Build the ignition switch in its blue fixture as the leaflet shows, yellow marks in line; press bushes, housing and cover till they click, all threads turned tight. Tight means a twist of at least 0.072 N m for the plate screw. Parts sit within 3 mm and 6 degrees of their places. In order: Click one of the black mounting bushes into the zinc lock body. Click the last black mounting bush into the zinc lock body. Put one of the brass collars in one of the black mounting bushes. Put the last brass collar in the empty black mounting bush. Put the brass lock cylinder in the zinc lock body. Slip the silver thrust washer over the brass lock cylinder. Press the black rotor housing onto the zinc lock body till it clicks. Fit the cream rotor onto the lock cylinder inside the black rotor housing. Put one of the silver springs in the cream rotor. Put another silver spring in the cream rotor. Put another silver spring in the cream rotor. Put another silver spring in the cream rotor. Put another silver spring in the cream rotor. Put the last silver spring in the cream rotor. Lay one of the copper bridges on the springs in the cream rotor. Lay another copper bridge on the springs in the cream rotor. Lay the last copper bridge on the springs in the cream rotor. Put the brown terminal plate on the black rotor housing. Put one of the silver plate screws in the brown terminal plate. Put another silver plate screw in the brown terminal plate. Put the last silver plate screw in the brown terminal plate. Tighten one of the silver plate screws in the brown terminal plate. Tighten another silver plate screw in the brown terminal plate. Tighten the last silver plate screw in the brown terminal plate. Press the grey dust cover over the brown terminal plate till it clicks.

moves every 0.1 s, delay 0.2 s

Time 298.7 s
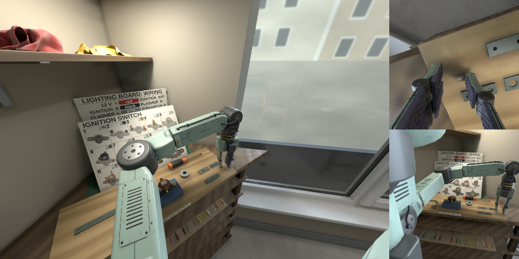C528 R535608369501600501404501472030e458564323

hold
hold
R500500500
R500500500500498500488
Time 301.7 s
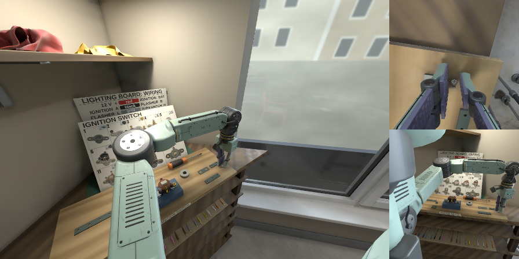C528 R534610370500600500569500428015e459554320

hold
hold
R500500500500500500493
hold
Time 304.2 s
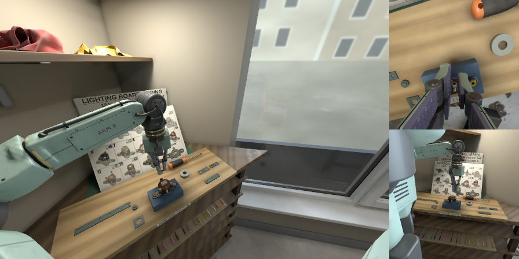C528 R465588340501600501593499537008e414547270

R480527492499490501500
R493535497
R498536500
R500529500e496510500
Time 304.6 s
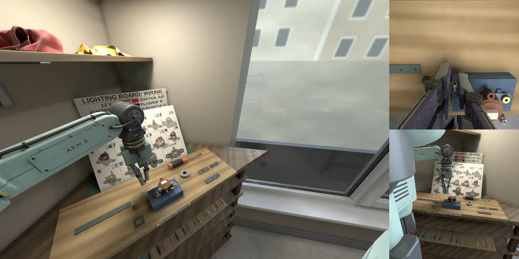C528 R452596334500600500582500557008e409550256

R501521500
R501512499
R502505498
R501499498
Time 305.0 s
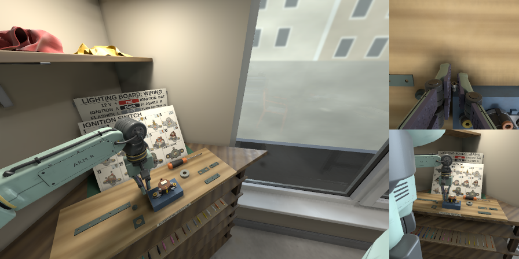C528 R452607334500600500582500557008e407555256

R501495498
R501494499
R502493498
R502493497
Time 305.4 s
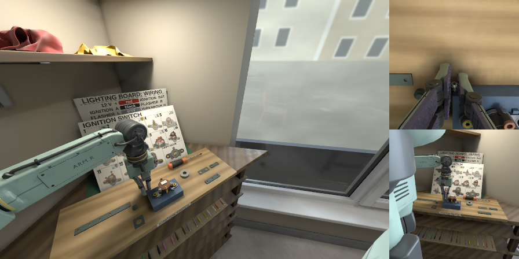C528 R452607333500600500582500557008e407555256

R502493497
R503494496
R503495496
R503496495
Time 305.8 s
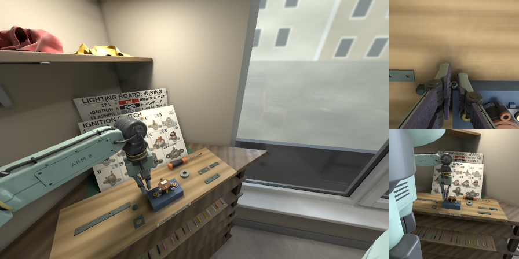C528 R452605333500600500582500557008e407554255

R503497495
R503498496
R502499497
hold
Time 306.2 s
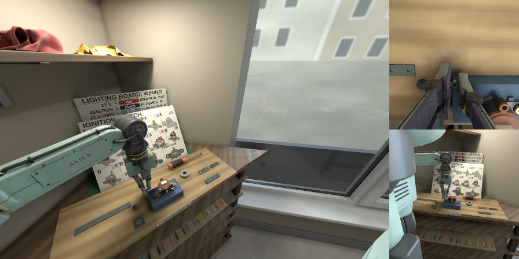C528 R453603331500600500582500557008e407554255

hold
R500498500
R499496502
R499489502
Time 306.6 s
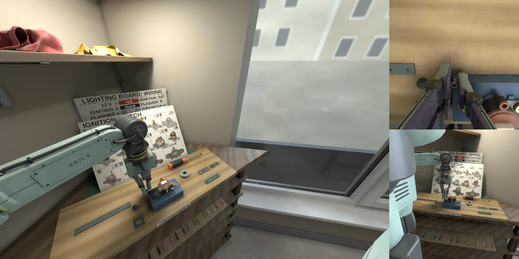C528 R454603331500600500582500557008e407554254

R499481501
R500472500e506486499
R502466501e508482501
R510471504e509483507
